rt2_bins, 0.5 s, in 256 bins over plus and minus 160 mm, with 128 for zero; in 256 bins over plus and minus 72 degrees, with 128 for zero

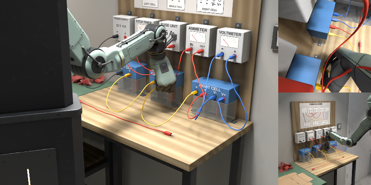R 467 -547 97, 69 -4 -72, -70 -27 -66, 0, tips 19 42 129, 25 67 132, 8 55 75, -14 52 67. Base. Camera -955 -41 592, 91 -26 -33, -27 -96 0

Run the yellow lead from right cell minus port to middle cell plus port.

0 132 123 128 129 128 128 255 128 130 126 129 126 126 128 128 128 128 128 128 128 128 128
